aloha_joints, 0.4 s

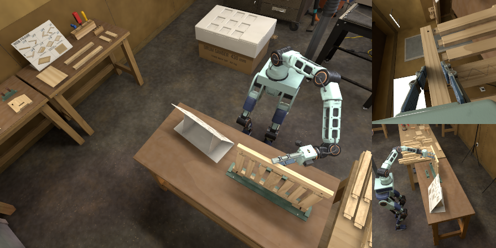R joints -56 67 -27 62 -71 73 34, 707 246 338, 73 -68 0, 0 0 -100, 44. Torso joints 364. Base. Camera 1233 221 1353, -40 -39 -83, -57 81 -11
[-0.984, 1.171, -0.480, 1.081, -1.233, 1.283, 0.600, 0.32, 0.364, 0.000, 0.000, 0.000]

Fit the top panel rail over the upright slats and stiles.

[-0.985, 1.176, -0.479, 1.084, -1.232, 1.281, 0.610, 0.25, 0.364, 0.000, 0.000, 0.000]
